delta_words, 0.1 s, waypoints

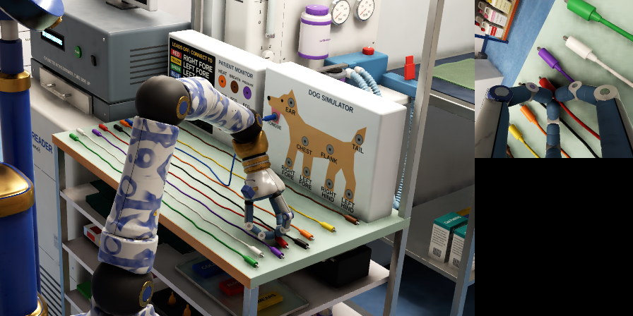R 128 828 1473, 32 86 -39, -56 51 66, 6, tips 0 -11 130, 10 5 132, -10 4 131. Base. Camera 842, 2 40 92, 100 -5 0

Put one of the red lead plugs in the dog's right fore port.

R up 11 cw 1 close 6t500503499i493497496m507498496 B500500500
